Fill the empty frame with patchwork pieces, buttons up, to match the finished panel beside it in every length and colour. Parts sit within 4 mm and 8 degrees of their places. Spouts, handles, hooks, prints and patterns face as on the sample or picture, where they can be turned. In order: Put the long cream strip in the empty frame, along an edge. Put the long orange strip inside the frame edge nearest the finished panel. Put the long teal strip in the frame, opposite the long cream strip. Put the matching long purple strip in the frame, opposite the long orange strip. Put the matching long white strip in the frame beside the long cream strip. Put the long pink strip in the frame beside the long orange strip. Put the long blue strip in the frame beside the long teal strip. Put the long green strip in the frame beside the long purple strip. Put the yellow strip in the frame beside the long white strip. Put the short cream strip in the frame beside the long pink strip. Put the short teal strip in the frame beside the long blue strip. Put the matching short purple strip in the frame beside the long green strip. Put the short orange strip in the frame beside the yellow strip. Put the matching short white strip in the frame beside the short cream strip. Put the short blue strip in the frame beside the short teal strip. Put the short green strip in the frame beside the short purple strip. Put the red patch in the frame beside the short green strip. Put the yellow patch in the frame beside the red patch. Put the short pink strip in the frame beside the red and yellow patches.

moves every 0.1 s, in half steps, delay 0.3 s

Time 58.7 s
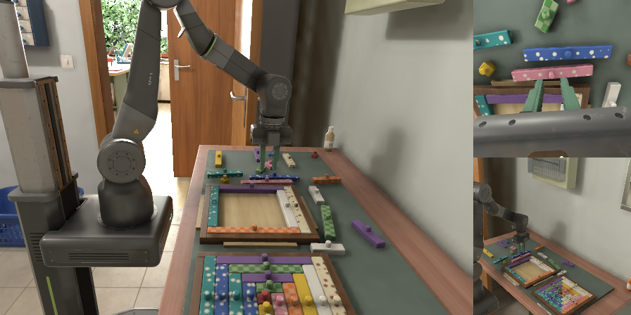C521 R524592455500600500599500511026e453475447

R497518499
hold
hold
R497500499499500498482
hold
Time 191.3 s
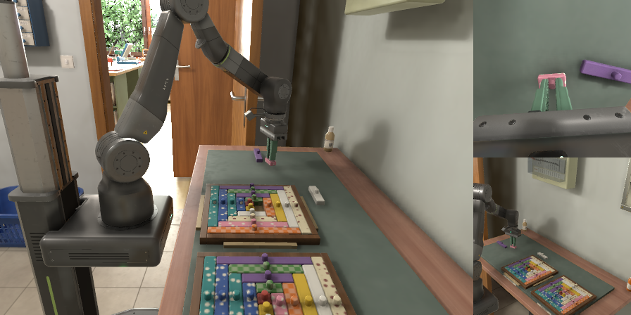C521 R531596490500600500466500594010e463481464

R482482413498510489500
R478488399498512489500
R475494394496512490500
R475496391495510489500
R475498391495510489500
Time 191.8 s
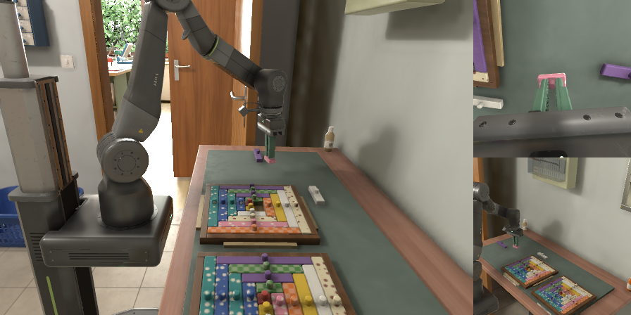C521 R527589473507600498473503596010e454476455

R475498391496512490500
R476500393496512490500
R476502393495512489500
R477502394495512489500
R480504402495512489500
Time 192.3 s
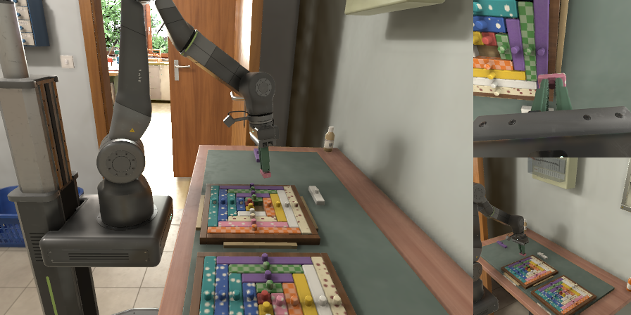C521 R521589443516599495484508598010e442472443

R482508417495510491500
R488510442496508493500
R494510464497506495500
R497508483498504497500
hold
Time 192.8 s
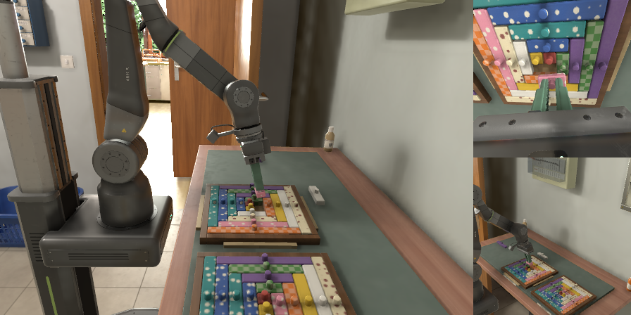C521 R515590418524596490495512599010e435470438

hold
hold
hold
hold
R501500502
hold
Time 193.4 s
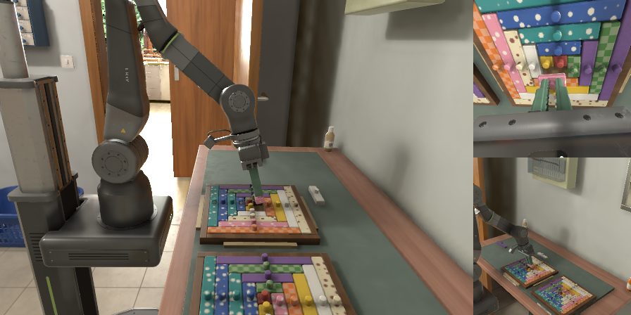C521 R515592415526596488498513599010e436470437

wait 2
R500508500
R500516500
R500516500
R500514500
R497510502
